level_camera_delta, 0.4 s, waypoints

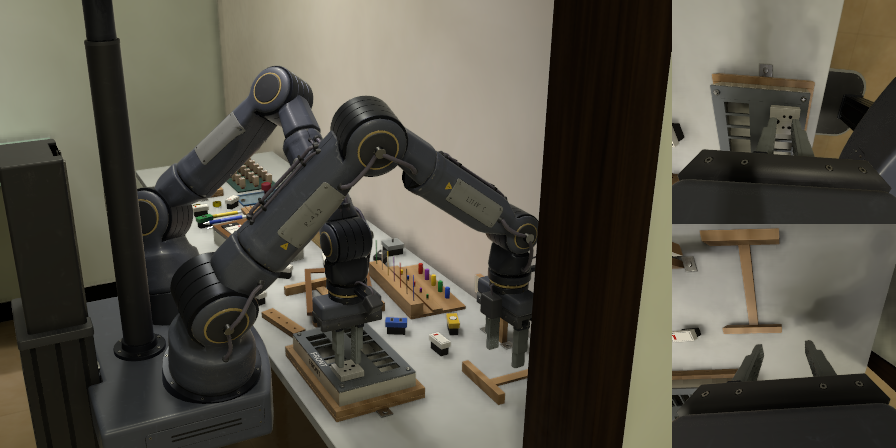R 271 705 1208, 0 100 0, 45 0 -90, 59. L 3 731 1241, -1 100 1, -92 0 -40, 20. Base. Camera 1576, -1 36 93, 100 2 0

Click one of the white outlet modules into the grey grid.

R500500500500500500500 L500510500 B500500500
